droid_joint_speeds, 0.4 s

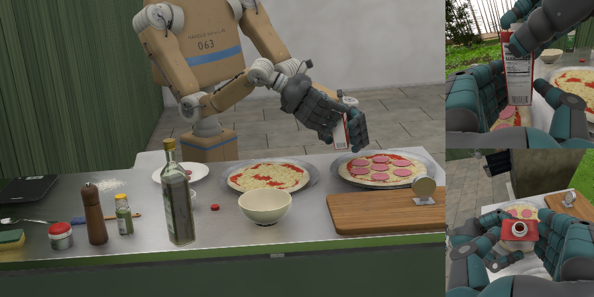R joints 29 0 95 24 -68 72, 706 -54 206, 70 47 -53, 52 -85 -6, 67, tips 0 -48 180, 43 45 183, 14 45 183, -14 45 183, -43 45 183. L joints 37 3 43 101 -52 -20, 718 -27 117, 52 -85 -6, -85 -50 -14, 52, tips 0 42 180, 43 -36 184, 14 -36 184, -14 -36 184, -43 -36 184. Torso joints 669. Camera 1755 -1454 741, -71 62 -34, 68 73 -10

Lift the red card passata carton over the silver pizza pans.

[0.00, 0.00, 0.00, 0.00, 0.00, 0.00, 0.67, 0.000, 0.000, 0.000, 0.000, 0.000, 0.000, 0.000, 0.000, 0.000, 0.000, 0.000, 0.000, 0.000, 0.000, 0.000, 0.00, 0.00, 0.00, 0.00, 0.00, 0.00, 0.74, 0.000, -0.004, 0.000, 0.000, 0.002, 0.000, 0.000, 0.011, 0.000, 0.000, 0.015, 0.000, 0.000, 0.015, 0.000, 0.000]
